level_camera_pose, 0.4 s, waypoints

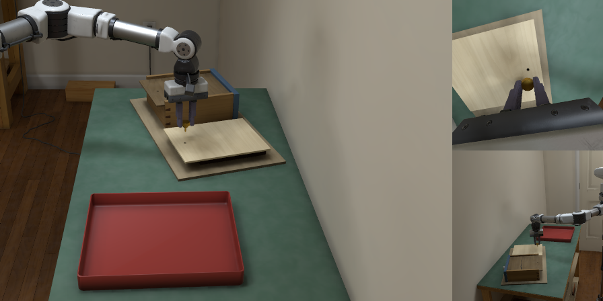R -82 758 1548, -1 100 1, -92 -1 -38, 23. Base. Camera 865, 2 48 88, 100 -4 0
R479690637499600501408499462023 B500500500

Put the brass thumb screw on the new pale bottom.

R480692635499600501407499463000
